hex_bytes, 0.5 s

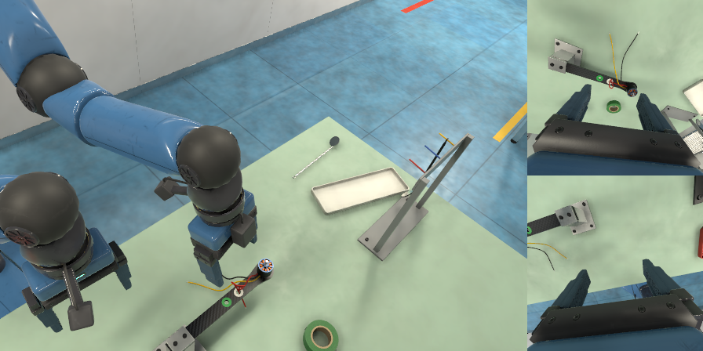R -171 584 242, 5 100 0, -77 4 -64, 94. L 31 564 319, 21 98 -3, 54 -9 83, 82. Camera 726, 11 75 66, 99 -14 0

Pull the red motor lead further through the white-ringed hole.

8008008008008008000009599426788E460D7FB000
